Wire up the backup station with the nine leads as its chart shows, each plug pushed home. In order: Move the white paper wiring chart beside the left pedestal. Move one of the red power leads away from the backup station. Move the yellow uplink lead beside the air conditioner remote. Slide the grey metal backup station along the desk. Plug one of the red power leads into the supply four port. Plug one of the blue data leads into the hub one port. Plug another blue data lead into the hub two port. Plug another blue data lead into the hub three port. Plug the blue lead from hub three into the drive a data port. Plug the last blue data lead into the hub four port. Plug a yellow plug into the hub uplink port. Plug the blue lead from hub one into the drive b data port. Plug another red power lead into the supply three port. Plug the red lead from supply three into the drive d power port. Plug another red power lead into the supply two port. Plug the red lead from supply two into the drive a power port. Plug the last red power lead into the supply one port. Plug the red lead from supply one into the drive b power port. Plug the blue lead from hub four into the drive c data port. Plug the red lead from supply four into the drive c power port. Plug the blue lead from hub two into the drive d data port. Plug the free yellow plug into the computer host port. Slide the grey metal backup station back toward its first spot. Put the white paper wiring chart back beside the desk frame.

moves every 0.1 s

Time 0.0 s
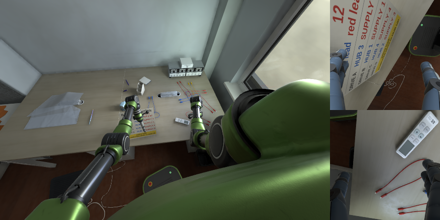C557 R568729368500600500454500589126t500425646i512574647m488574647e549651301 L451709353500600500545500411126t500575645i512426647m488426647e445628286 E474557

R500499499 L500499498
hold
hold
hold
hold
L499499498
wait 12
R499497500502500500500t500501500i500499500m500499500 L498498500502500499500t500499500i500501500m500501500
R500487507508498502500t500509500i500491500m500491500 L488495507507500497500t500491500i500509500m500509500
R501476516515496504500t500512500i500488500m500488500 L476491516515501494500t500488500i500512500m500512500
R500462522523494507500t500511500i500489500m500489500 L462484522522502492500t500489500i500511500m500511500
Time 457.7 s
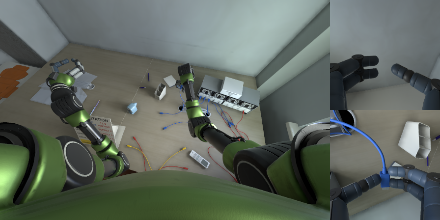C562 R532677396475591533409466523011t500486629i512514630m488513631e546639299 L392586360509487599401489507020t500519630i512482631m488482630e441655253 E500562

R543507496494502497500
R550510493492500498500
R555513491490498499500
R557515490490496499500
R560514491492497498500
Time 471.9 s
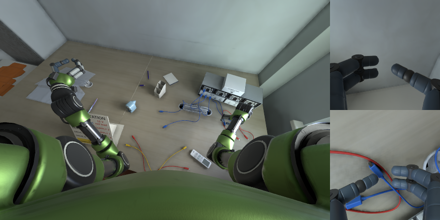C562 R622710336472594520423466553021t500481630i512518631m488518631e571652266 L392586361509487599401489507020t500519630i512482631m488482630e440655254 E500562

R500472499499500500500
R500471500
R499474500
R499478500
R500486499
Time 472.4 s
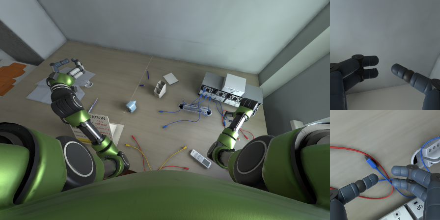C562 R622700336472594519423466554021t500481630i512518631m488518631e572652267 L392586361509487599401489507020t500519630i512482631m488482630e440655254 E500562

hold
hold
hold
R499486502507501500500 L508510506495501502500t500503500i500498500m500497501
R498471506515501499500 L518521513489502505500
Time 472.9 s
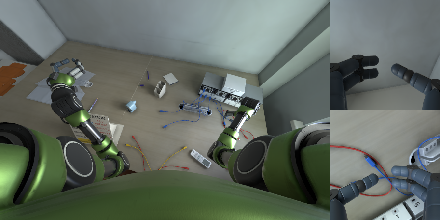C562 R622696336472594521423465553021t500481630i512518631m488518631e572652267 L392587361509489599401488508021t500519630i512481631m488482630e440655254 E500562

R497455509522501498500 L527534520484504508500
R496447510525500497500 L532541524481505511500m500499500
R494439511527498496500 L535548527478506513500
R492435512528497494500 L537552529476507514500
R491433514529496492500 L537556529475508516500
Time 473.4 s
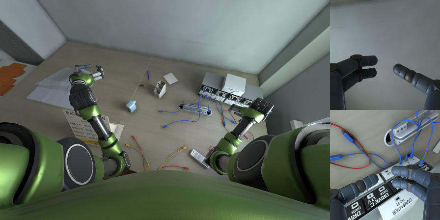C562 R620672342476580554420452536021t500481630i512519631m488518631e567654259 L407607373516521597405476521025t500522630i512480631m488480631e442655255 E500562

R490433514529495490500 L538557529475509517500
R489433515529495489500 L538557528476511518500
R490433516528495487500 L538557528476512519500
R490433517528495486500 L538557528476512520500
R491433517528495485500 L539555528477513521500
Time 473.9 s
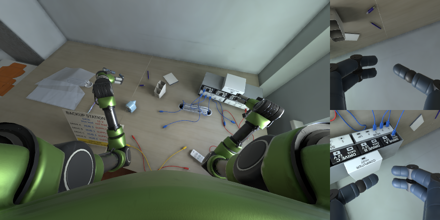C562 R616644349483557580411456512021t500481630i512519631m488518631e563655254 L422632385518557580417465544025t500522630i512480631m488480631e442654264 E500562

R492433517528496484500 L538552528478513521500
R493433517528497483500 L536548527480513520500
R493433517528498482500 L532541525483512518500
R493433515528499482500 L527532521486511515500
R493435512528500481500 L517519513491507509500
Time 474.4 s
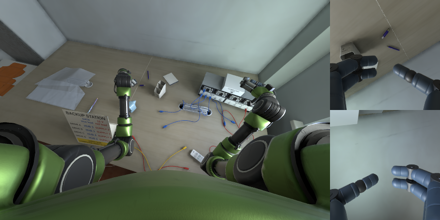C562 R612613358488522597402480493021t500481630i512519631m488518631e562655253 L438655397509583554441461570025t500522630i512480631m488480631e445650277 E500562

R492439510527500481500 L508508505
R491446507524500483500
R491455504520501486500
R494472502513501491500
hold
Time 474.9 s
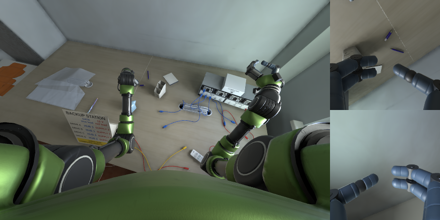C562 R609588362490489599401508491021t500481630i512519631m488518631e562655254 L442658400507587549446462575025t500522630i512480631m488480631e446649279 E500562

hold
hold
hold
hold
hold
B500500498
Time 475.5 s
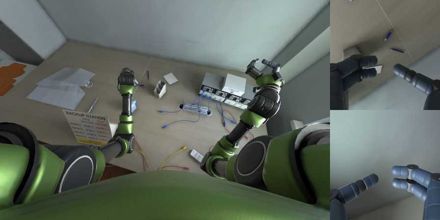C562 R609586362490486599401510491021t500481630i512519631m488518631e561655254 L441658399507587549446462575025t500522630i512480631m488480631e446650279 E500562

B499500493
B498499486
B497499478
B495499470
B494500462
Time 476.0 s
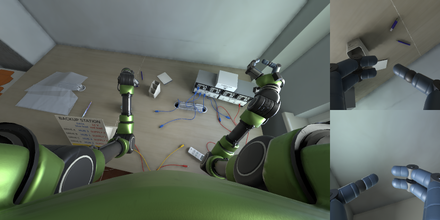C562 R609586362490486599401510491021t500481630i512519631m488518631e562655254 L442658399507587549446462575025t500522630i512480631m488480631e446649278 E500562

B493500455
B492499449
B491499444
R500499498 B490499438
B489499433
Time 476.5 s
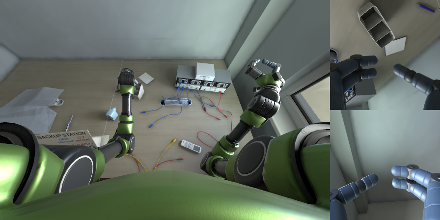C562 R609586362490486599401510491021t500481630i512519631m488518631e561655256 L442658399507587549446462575025t500522630i512480631m488480631e445649278 E500562

B488499429
B488499425
B488499422
B487499420
B486499419
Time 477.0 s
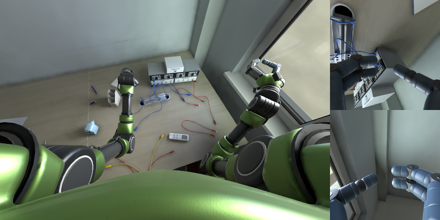C562 R609586362490486599401510491021t500481630i512519631m488518631e560655256 L441658399507587549446462575025t500522630i512480631m488480631e444650277 E500562

B486499418
B487499418
B488500418
B488500420
B488499423
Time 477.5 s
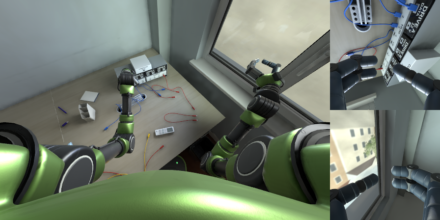C562 R609586362490486599401510491021t500481630i512519631m488518631e560655256 L441658399507587549446462575025t500522630i512480631m488480631e444649278 E500562

B488499426
R500499498 B488499430
B489499434
B491499439
B492499444
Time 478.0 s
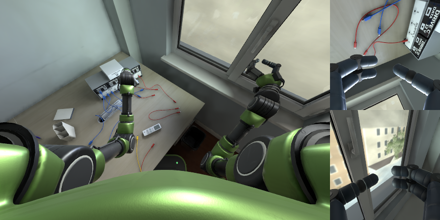C562 R609586362490486599401510491021t500481630i512519631m488518631e561655254 L441658400507587549446462575025t500522630i512480631m488480631e446650279 E500562

B492499451
B493499457
B494499464
B495500471
B497500479
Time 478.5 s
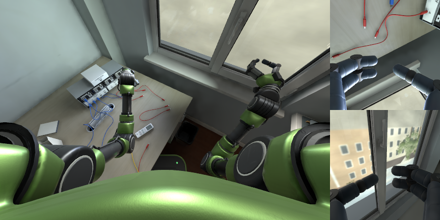C562 R609586362490486599401510491021t500481630i512519631m488518631e561655255 L441658400507587549446462575025t500522630i512480631m488480631e445649279 E500562

B498500487
B499500495
hold
hold
hold
hold
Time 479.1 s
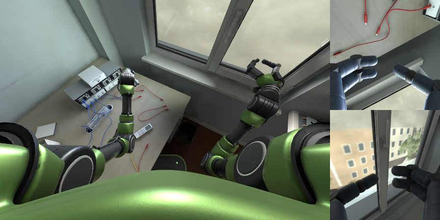C562 R609586362490486599401510491021t500481630i512519631m488518631e562655254 L442658400507587549446462575025t500522630i512480631m488480631e446649279 E500562

L497511497496499496500
L494525496491498493500
L493540498485497492500
L495548501481498494500
L499555504479499497500
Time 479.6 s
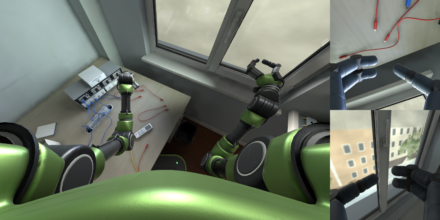C562 R609586362490486599401510491021t500481630i512519631m488518631e561655254 L440668399513591538442476577025t500522630i512480631m488480631e445648283 E500562

L501558505479500500500
L501558505482501503500
L500554503485502505500
L499547501489503506500
L498539500492503506500
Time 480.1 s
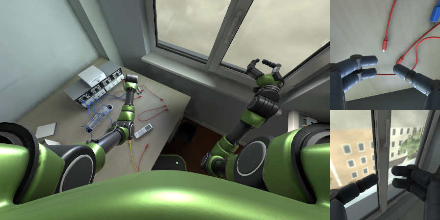C562 R609586362490486599401510491021t500481630i512519631m488518631e561655254 L440697400510599508443499582025t500522630i512480631m488480631e445642294 E500562

L498524499
L499510499499501502500
hold
hold
hold
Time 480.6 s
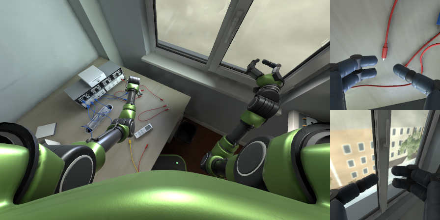C562 R609586362490486599401510491021t500481630i512519631m488518631e561655254 L439703400507600505445500583025t500522630i512480631m488480631e446640297 E500562

L499510499500502500500
L499521499500503500500
L499528498500504500500
L500527498
L500522498500502500500
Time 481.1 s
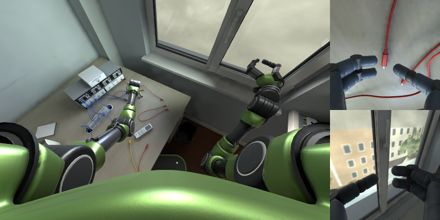C562 R609586362490486599401510491021t500481630i512519631m488518631e561655254 L439712400507600504448500585025t500522630i512480631m488480631e445640298 E500562

L500517499
L500513499
L499510499
L499506498
hold
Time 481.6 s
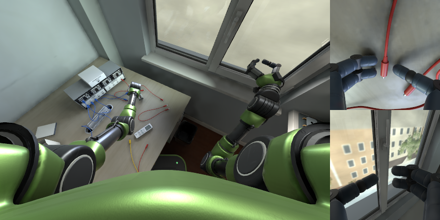C562 R609586362490486599401510491021t500481630i512519631m488518631e561655254 L439718400507600504449500586024t500521629i512480631m488480631e445639299 E500562

L500502498
hold
L500502498500500500500
Lt500497501i500504500m500505500
Lt500496501i500505500
Li500505500m500505500
Lt500495500i500505500m500505500
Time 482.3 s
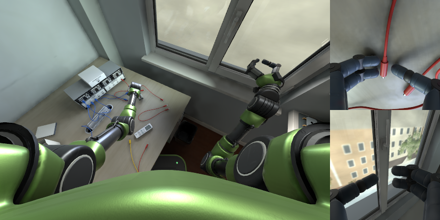C562 R609586362490486599401510491021t500481630i512519631m488518631e561655254 L439718400506600505449499586018t500518629i512483631m488483631e445639299 E500562

Lt500495500i500505500m500505500
Lt500495500i500505500m500505500
Lt500496501i500505500m500505500
Lt500501500i500500499m500501499
Lt500495497i500504497m500504497
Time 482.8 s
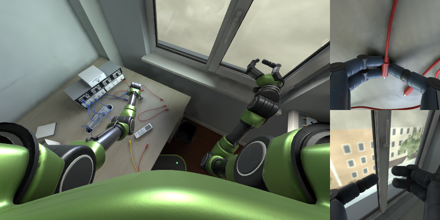C562 R609586362490486599401510491021t500481630i512519631m488518631e561655254 L439718400506600504449499586008t500513629i512489631m488489631e445639299 E500562

Lt500489492i500508494m500508494
Lt500486490i500511494m500511493
Lt500488492m500510494
Lm500510495
Lt500489494
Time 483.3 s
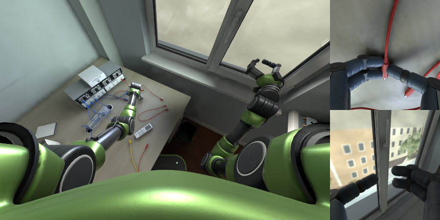C562 R609586362490486599401510491021t500481630i512519631m488518631e561655254 L439718400507600504449500586004t500511627i512490629m488490629e445639299 E500562

hold
hold
L499495498
L499490496
L496486490
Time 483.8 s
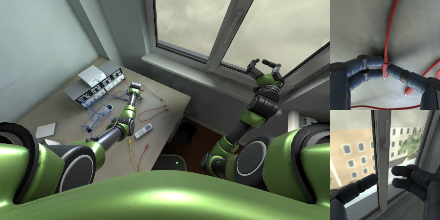C562 R609586362490486599401510491021t500481630i512519631m488518631e561655254 L439716399507600504449500586004t500511627i512489630m488490630e445639298 E500562

L494487483500499500500
L491491473
L489495466500499500500
L488498461500499500500
L487499459500498500500
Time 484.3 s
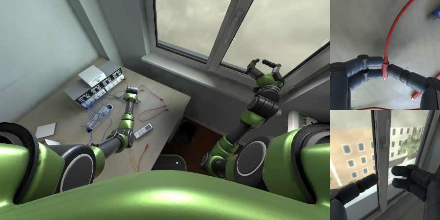C562 R609586362490486599401510491021t500481630i512519631m488518631e561655254 L435713386507600504447500585004t500511627i512489630m488490630e444647284 E500562

L487499458
L487499458500498500500
L487501460
L488503464
L492506472499499500500i500511494m500511494
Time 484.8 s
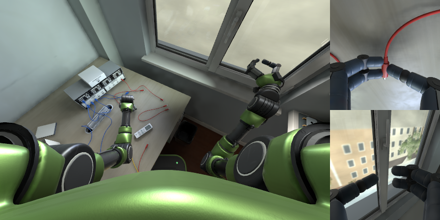C562 R609586362490486599401510491021t500481630i512519631m488518631e561655254 L430714368507600505446500584004t500511627i512489630m488490630e444653266 E500562

L494508481
L497510490
L498510495
L500507498
hold
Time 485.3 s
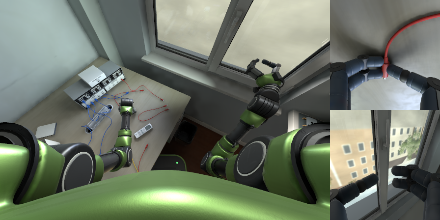C562 R609586362490486599401510491021t500481630i512519631m488518631e562655254 L429718365506600504445500583004t500511627i512490630m488490630e444654262 E500562

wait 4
L500499500
hold
hold
hold
Lt500494497i500506497m500506497
Lt500501500i500501500m500501500
Lt500501500i500499500m500499500
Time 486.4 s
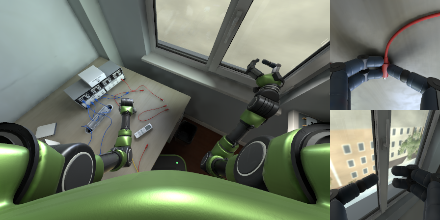C562 R609586362490486599401510491021t500481630i512519631m488518631e561655254 L429718365506600504445500583005t500512627i512489630m488490630e444654262 E500562

Lt500502500i500497500m500497500
Lt500503499i500496499m500496499
Lt500507500i500492500m500491500
Lt500508501
Lt500506502
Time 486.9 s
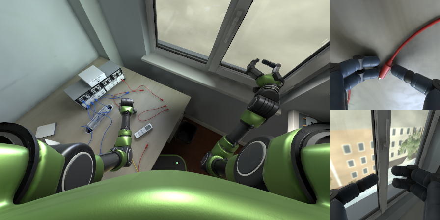C562 R609586362490486599401510491021t500481630i512519631m488518631e562655254 L429718365506600504445500583020t500519628i512482630m488482630e444654262 E500562

Lt500502501
Lt500501501
L500494499t500501501
L500484499
L500473498501498499500
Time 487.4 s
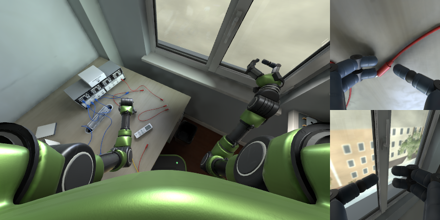C562 R609586362490486599401510491021t500481630i512519631m488518631e562655254 L429716365506600504445500583025t500522629i512480630m488480630e444654262 E500562

L500467496501496498500
L502467492501491495500
L504472487501484490500
L506478484502476485500
L507484483503470482500
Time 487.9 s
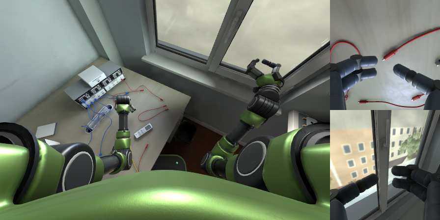C562 R609586362490486599401510491021t500481630i512519631m488518631e561655254 L430703361516598509431505572025t500522629i512480630m488480630e444655258 E500562

L508487485503466480500
L508488489504465479500
L508487494504465478500
L506486499505465478500
L505486503505465478500
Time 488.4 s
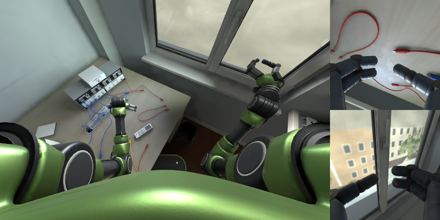C562 R609586362490486599401510491021t500481630i512519631m488518631e561655254 L434696358537588530408529528025t500522629i512480630m488480630e445655252 E500562

L503486507505465478500
L501486510505465478500
L499486513504465478500
L497486515504465478500
L495487517504465478500
